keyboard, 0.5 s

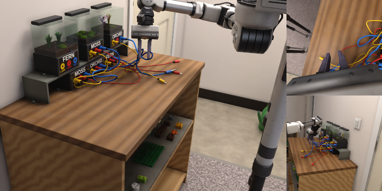R 23 405 1197, 0 89 -46, -100 1 1, 25. Camera 525, 2 44 90, 100 -5 0

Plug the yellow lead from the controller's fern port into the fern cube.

> d45 f32 w5 i1 q36
